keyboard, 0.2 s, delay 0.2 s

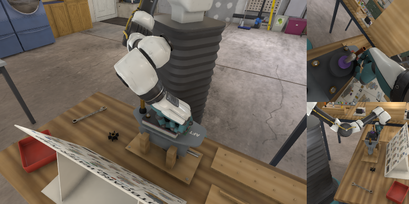R 64 370 349, 0 100 0, 99 0 -11, 0, tips 18 37 104, 19 59 107, 6 43 71, -10 40 63, -21 40 57. Base. Camera 562, 1 61 79, 100 -1 0

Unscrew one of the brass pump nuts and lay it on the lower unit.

> d1 q3 thumb -1 -9 4 index -2 11 5 middle 0 0 2 ring 0 0 3 little 0 1 0
